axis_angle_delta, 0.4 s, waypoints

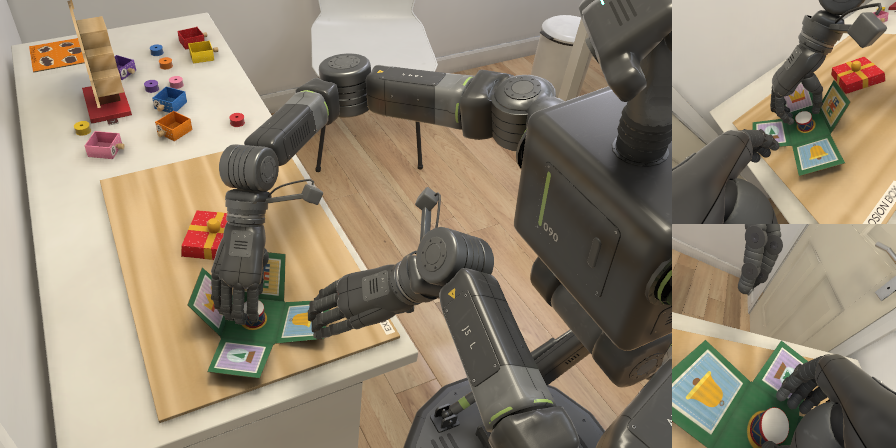R 526 -193 858, -1 -1 -100, 49 87 -1, 43, tips 15 18 124, 21 76 125, 3 76 125, -13 77 122, -28 79 110. L 392 -64 926, -13 -28 -95, -94 34 3, 96, tips 15 20 118, 21 -115 119, 4 -115 120, -12 -116 117, -28 -113 96. Base. Camera 656 468 1664, -28 -67 -69, -93 37 1

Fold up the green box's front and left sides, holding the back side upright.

right position: 1.8 3.3 3.3; rotation: -0.78 0.54 0.30 9.9; gripper: 4.3; thumb: 0.0 0.0 0.0; index: 0.0 0.1 0.0; middle: 0.0 0.0 0.0; ring: 0.0 0.1 0.0; little: 0.0 0.1 0.0
left position: 0.0 0.0 0.0; thumb: 0.0 0.0 0.0; index: 0.0 0.0 0.0; middle: 0.0 0.0 0.0; ring: 0.0 0.0 0.0; little: 0.0 0.0 0.0
base: 0.0 0.0 0.0
